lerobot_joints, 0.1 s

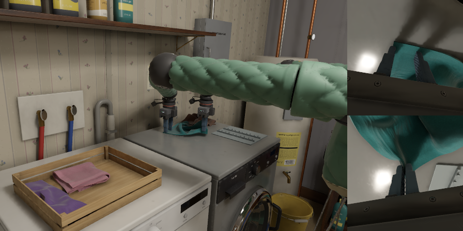R joints 91 38 -101 104 -93 80 -131, 762 -116 45, 0 0 -100, 30 -95 0, 4. L joints 94 13 -111 68 101 -72 66, 936 -30 18, 0 0 -100, 22 -98 0, 36. Torso joints 654. Base. Camera 35 944 449, 64 -72 -26, -74 -67 4
{"right_j1.pos": 90.8, "right_j2.pos": 38.2, "right_j3.pos": -100.9, "right_j4.pos": 104.3, "right_j5.pos": -92.5, "right_j6.pos": 79.7, "right_j7.pos": -131.0, "right_grip.pos": 4, "left_j1.pos": 94.1, "left_j2.pos": 13.0, "left_j3.pos": -111.2, "left_j4.pos": 68.2, "left_j5.pos": 101.0, "left_j6.pos": -72.5, "left_j7.pos": 65.5, "left_grip.pos": 33, "t1.pos": 653.6, "forward.pos": 0.0, "left.pos": 0.0, "turn_left.pos": 0.0}

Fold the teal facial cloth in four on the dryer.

{"right_j1.pos": 90.8, "right_j2.pos": 38.2, "right_j3.pos": -100.9, "right_j4.pos": 104.3, "right_j5.pos": -92.5, "right_j6.pos": 79.7, "right_j7.pos": -131.1, "right_grip.pos": 5, "left_j1.pos": 93.8, "left_j2.pos": 12.9, "left_j3.pos": -111.2, "left_j4.pos": 68.0, "left_j5.pos": 100.9, "left_j6.pos": -72.3, "left_j7.pos": 65.5, "left_grip.pos": 33, "t1.pos": 653.6, "forward.pos": 0.0, "left.pos": 0.0, "turn_left.pos": 0.0}
